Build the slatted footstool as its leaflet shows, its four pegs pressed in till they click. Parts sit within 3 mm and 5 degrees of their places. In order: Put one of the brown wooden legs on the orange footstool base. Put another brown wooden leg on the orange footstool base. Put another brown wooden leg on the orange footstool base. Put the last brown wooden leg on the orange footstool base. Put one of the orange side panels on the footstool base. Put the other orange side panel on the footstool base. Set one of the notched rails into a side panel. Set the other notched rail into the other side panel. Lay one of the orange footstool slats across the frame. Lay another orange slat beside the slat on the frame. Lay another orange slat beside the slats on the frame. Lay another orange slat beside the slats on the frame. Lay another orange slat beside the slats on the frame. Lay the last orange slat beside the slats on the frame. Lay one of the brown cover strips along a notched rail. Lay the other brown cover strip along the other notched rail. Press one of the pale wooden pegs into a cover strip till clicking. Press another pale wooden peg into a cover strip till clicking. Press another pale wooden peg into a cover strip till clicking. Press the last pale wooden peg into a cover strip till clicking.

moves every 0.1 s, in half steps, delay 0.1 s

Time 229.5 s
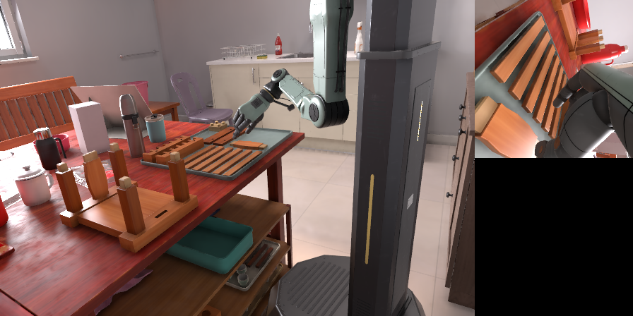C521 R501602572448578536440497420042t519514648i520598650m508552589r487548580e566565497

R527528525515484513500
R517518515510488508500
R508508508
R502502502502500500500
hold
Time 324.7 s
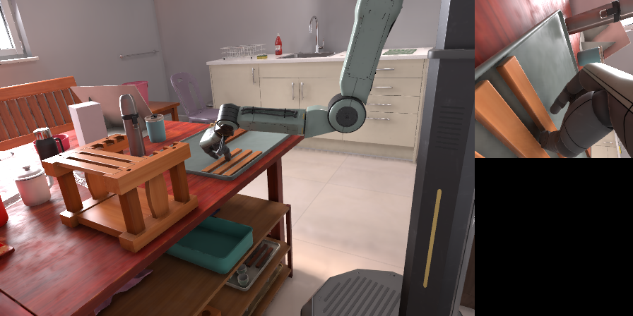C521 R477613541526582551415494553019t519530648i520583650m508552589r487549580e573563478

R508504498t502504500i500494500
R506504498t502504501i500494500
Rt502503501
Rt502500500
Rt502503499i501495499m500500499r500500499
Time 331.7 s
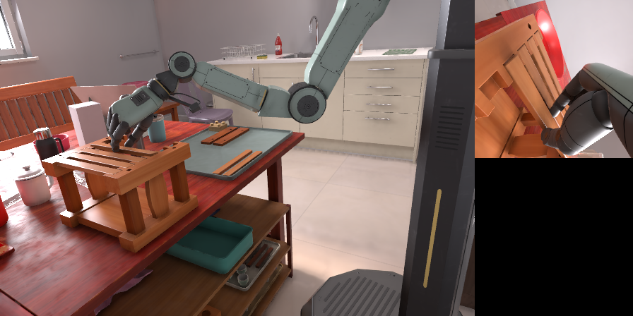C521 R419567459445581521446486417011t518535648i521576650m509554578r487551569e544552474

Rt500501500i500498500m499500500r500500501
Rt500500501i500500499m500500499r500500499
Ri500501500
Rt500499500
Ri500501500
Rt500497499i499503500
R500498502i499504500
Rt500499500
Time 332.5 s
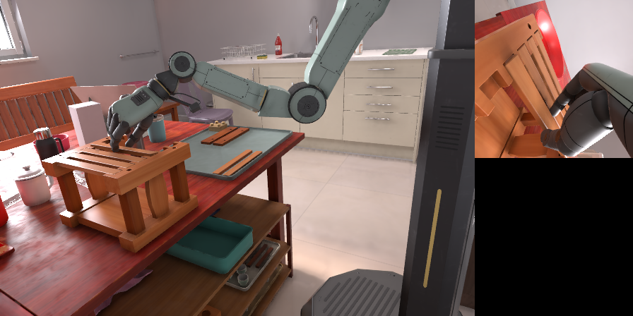C521 R419567459445581521446486417015t518532648i520579650m509553578r487551569e544552474

R500496500
hold
Ri500501500m500500502r500499502
Rt501499500m500499506r500498506
Rm500498506r500499507
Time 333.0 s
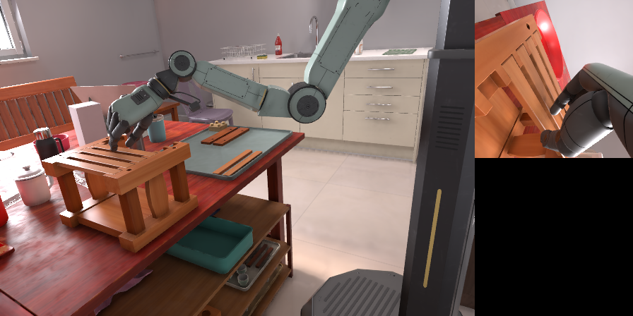C521 R419566459445581521446486417016t518532648i520581650m509553579r487550570e544552474

Rm499498505r500499506
R500498500m499499504r500499504
R500488500r500499503
R502474500t501499501i500501500m500500503
R500452500m500501502
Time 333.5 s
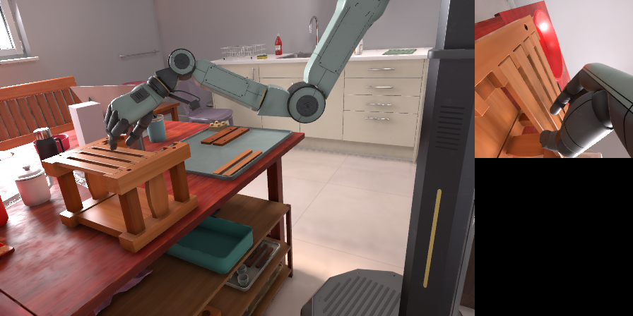C521 R419564459445581521446486417016t519531648i520582650m508551586r487548579e543552474

R502436502500502500500m500501502
R515450515500510498500
R529482531500520498500m500501502
R542514545500528498500m500501501
R552536554500534498500
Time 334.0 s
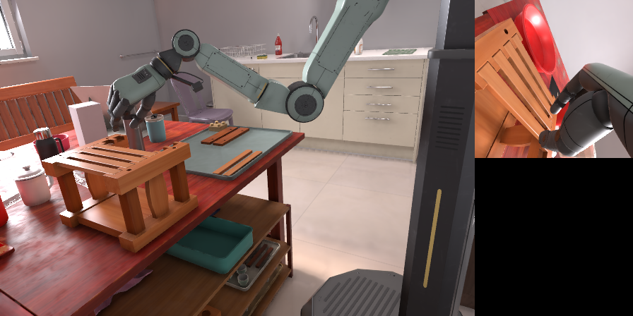C521 R424554464448581527438486423018t520530649i520583650m508552589r487548579e542551474

R554546556502536498500
R554546556502536498500
R554546556502536498500
R554546558502536498500
R554546558502536496500
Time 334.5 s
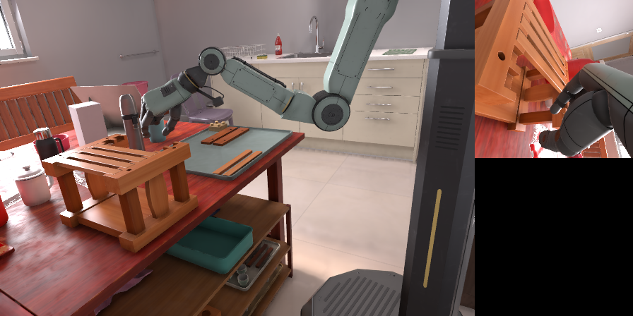C521 R439567481462582542415487448019t520530649i520583650m508552589r487548579e560559474

R552548556502538496500
R552546556502538498500
R552546558502536498500
R552548558502536496500
R552548558502536496500
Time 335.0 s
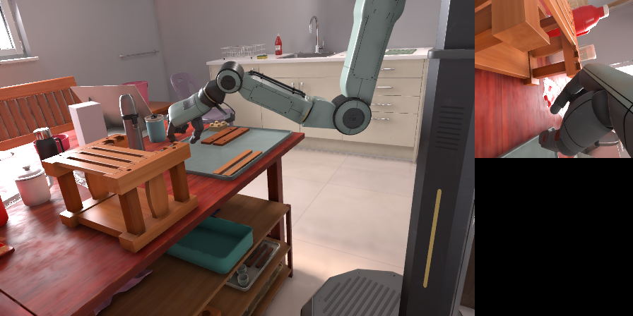C521 R455580498481583553402490481019t520530649i520583650m508552589r487548579e574563474

R552546560502536498500
R552546560502536498500
R552546558504536496500
R552546558502538496500
R552546560502538498500
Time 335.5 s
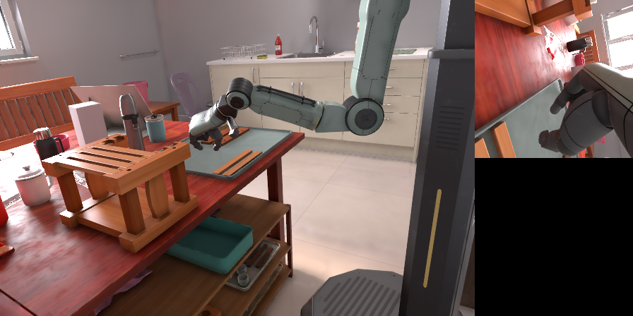C521 R471593515503583556402492516019t520530649i520583650m508552589r487548579e583564474

R552548560502536496500
R552546560502534496500
R550542556502534498500
R538534545502528498500
R523522529502518498500
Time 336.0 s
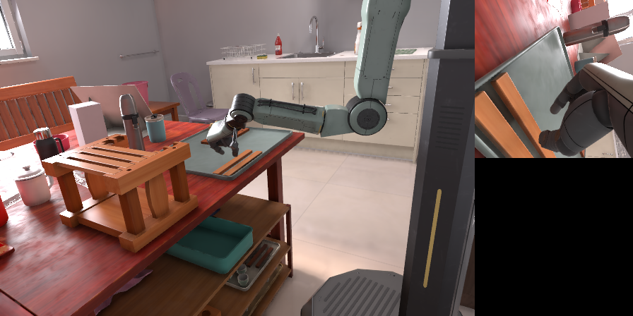C521 R486605531523582552412494548019t520530649i520583650m508552589r487548579e585564474

R511510514
hold
hold
R500500500
R500502500
R498510502
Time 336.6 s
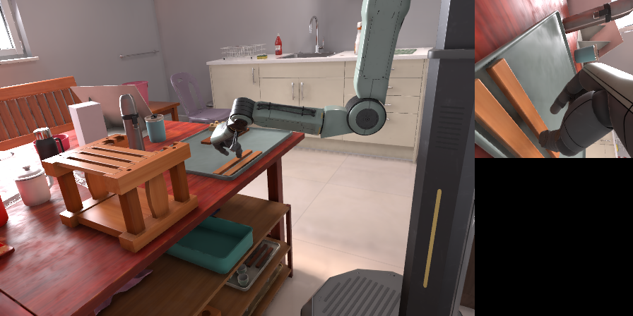C521 R488607534526582552415494552019t520530649i520583650m508552589r487548579e585564474

R496518502
R496520502
R496516500498502500500
R496512502
R496510502500500500500
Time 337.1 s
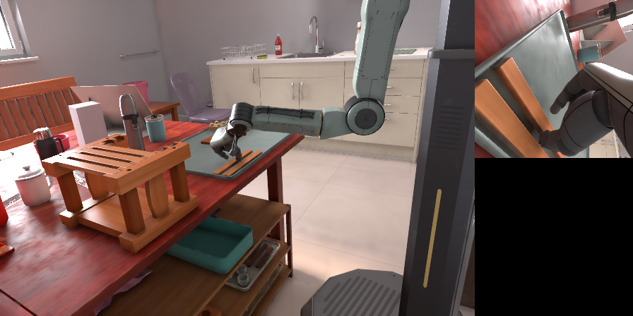C521 R487611534527582551415495553019t520530649i520583650m508552589r487548579e584564475

R498510502
R500510500t500504500i500498500
R504508498t501507500i500494500
R508506498
Ri500494500
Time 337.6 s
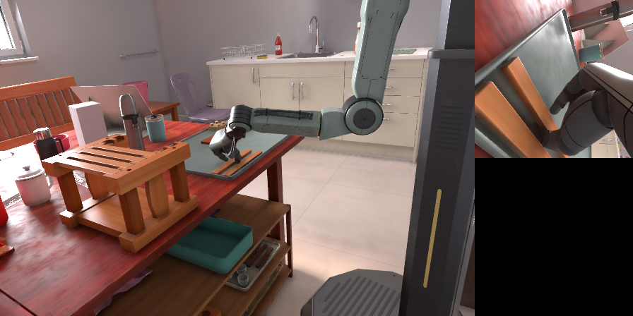C521 R487613534527582551415495553016t517532649i520581650m508552589r487548579e583564475

Rt503506499i501495499
Rt503509498i501492498m500500497r500501497
Rt503512497i501490497m500500496r500500496
hold
Rt503512497m500500496r500500497
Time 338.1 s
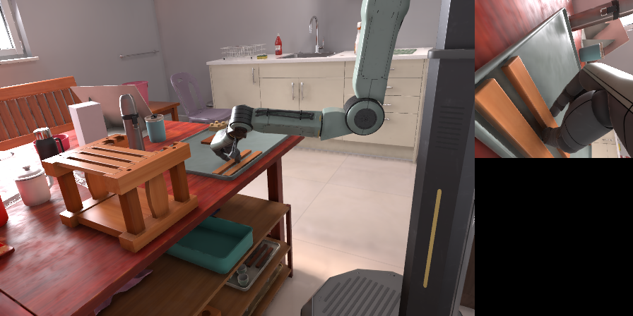C521 R488613534527582551415495553009t517536649i521576650m508553587r487549577e584564475

Rm500500496r500500497
Rm500500496r500500497
Rm500500496r500501497
R502502500i502490497m500500496r500501497
R502494500
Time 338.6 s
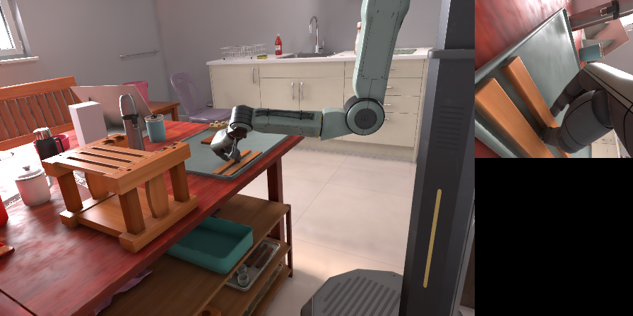C521 R488613534527582551415495553009t517536649i521576650m508553581r487549572e584564475

R500482500m500500497r500501497
R494464494500496500500t502508498i500493498m500501497
R485446485498490500500t501506499i500496499m500501499r500502499
R469434471496480500500i500495499m500500502r500501501
R454426460494470500500t501507499i501493499
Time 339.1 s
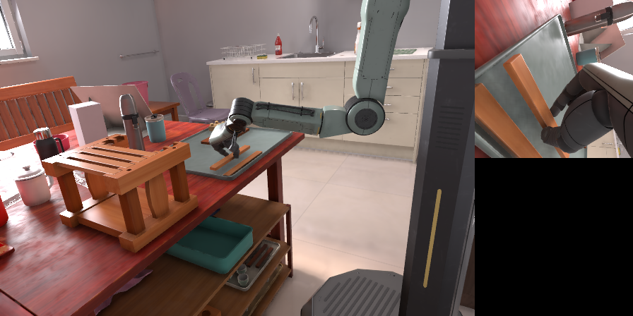C521 R486606532525582551413495550010t519536649i521577650m508554576r487551568e584564475

R450424454494468498500t501508498i501492498m500500501
R452424452494468500500t501509498i501491498m500501499r500500499
R450428452494466500500t501510497i502490497m500501498
R450434452494466500500t501511497i502489497
R450436452494466502500
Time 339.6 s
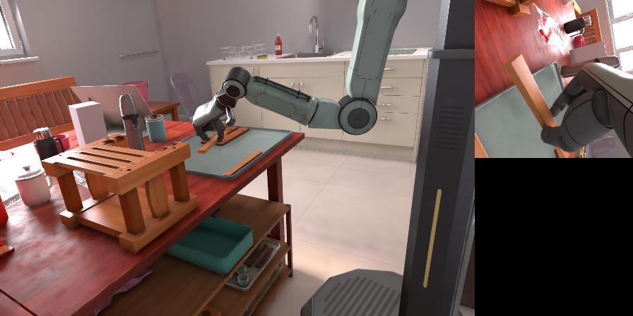C521 R472585520509585552402497521010t519537649i521577650m508554577r487551568e578563475

R452440450494466504500
R450446450496464504500r499501499
R450452450496464504500
R452458450496466506500
R452464450496466506500
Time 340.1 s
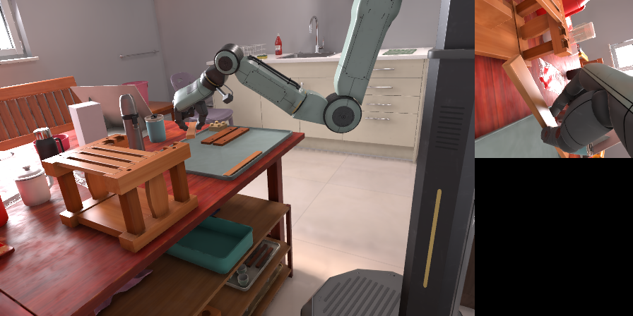C521 R458569505489586549401494488010t519537649i521577650m508554576r486552567e568561476

R454470452496464508500
R454476452498464508500
R454484452498466508500
R456488450498466510500
R456492452498466512500
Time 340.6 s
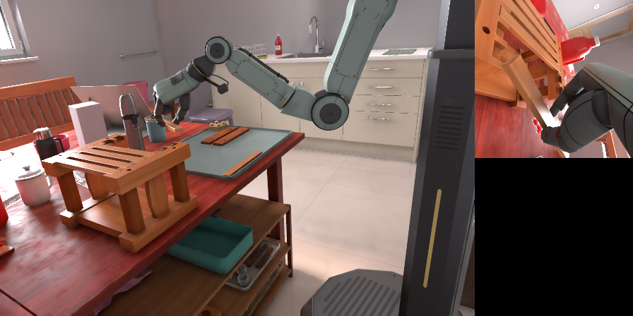C521 R444561491468586541411488456010t519537649i521577650m508554576r486552567e560559477

R456498452498466512500
R458504452498466512500
R458506452498466512500
R460510451498466512500
R462510455498468512500
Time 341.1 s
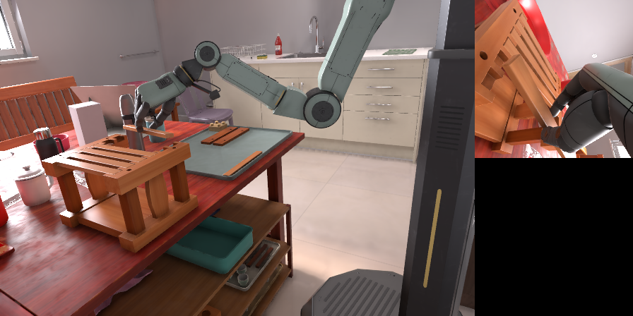C521 R431560476448581527432479430010t519537649i521577650m508554576r486552567e554557477

R471508467498476510500
R481506479498484508500
R492504490
R498502498t500508498i501493498
Rt499506499i500495499m500500501r501499501
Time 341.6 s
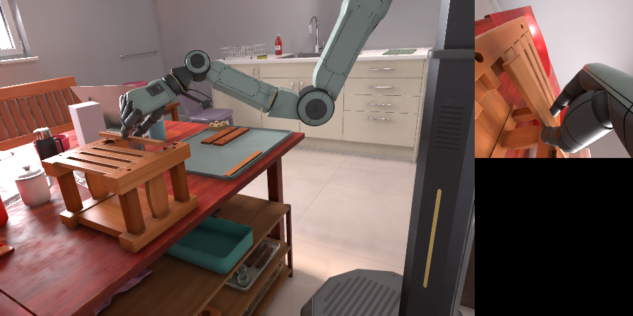C521 R424562467437576515449474418010t519537649i521577650m508554576r486552567e551556478

Rm500499502r501498503
R500500500500498500500t500506499m500499503
R500504500502498502500m500499503r500499503
R502508502
R502510502
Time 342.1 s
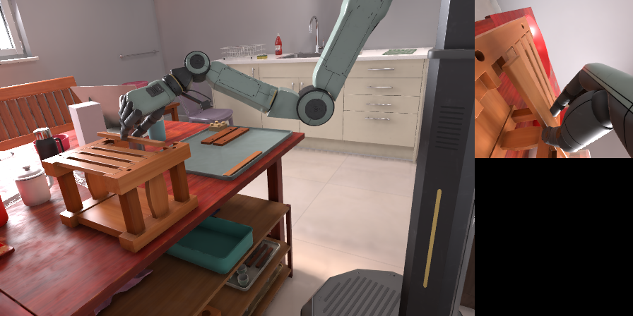C521 R423563467437576515450474417010t517537649i520577650m508553579r487550570e551556478

R502508500
R504506498
R506504496
R506504498500500498500
R502504500498500496500
